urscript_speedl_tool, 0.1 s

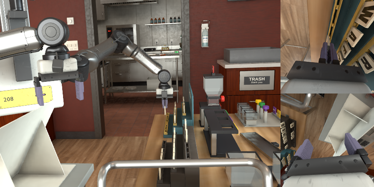R -223 151 760, 0 100 0, -89 0 -46, 94. L 126 400 1628, 0 100 -1, 99 0 -12, 5. Base. Camera 508, -1 19 98, 100 5 0

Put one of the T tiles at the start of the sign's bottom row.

speedl(in_tool([0.000, 0.000, 0.000, 0.00, 0.00, 0.00]), a=5) # right
rq_move(0) # right
speedl(in_tool([0.227, 0.005, 0.010, 0.00, 0.00, 0.00]), a=5) # left
rq_move(255) # left
set_base([0.000, 0.000, 0.00])
